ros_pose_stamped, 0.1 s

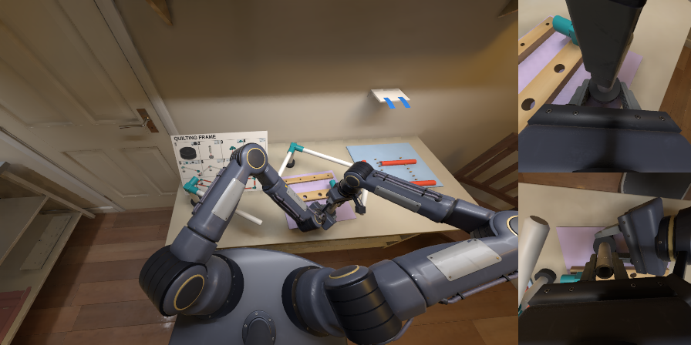R 398 -277 98, 0 -1 -100, -35 94 -1, 26. L 396 -274 27, 49 -58 -64, -76 -64 0, 54. Base. Camera 46 6 775, 58 7 -81, 11 -99 0
right_pose: {position: {x: 0.3982, y: -0.2773, z: 0.0984}, orientation: {x: 0.178, y: -0.984, z: 0.005, w: 0.001}}
right_gripper: {position: 0.0263}
left_pose: {position: {x: 0.3963, y: -0.2744, z: 0.0274}, orientation: {x: 0.822, y: -0.382, z: 0.383, w: 0.177}}
left_gripper: {position: 0.0537}
base: {forward: 0.0000, left: 0.0000, turn_left: 0.000}

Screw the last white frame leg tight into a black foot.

right_pose: {position: {x: 0.3984, y: -0.2763, z: 0.0976}, orientation: {x: -0.037, y: -0.999, z: 0.004, w: 0.003}}
right_gripper: {position: 0.0183}
left_pose: {position: {x: 0.3963, y: -0.2747, z: 0.0274}, orientation: {x: 0.822, y: -0.382, z: 0.384, w: 0.178}}
left_gripper: {position: 0.0440}
base: {forward: 0.0000, left: 0.0001, turn_left: 0.000}
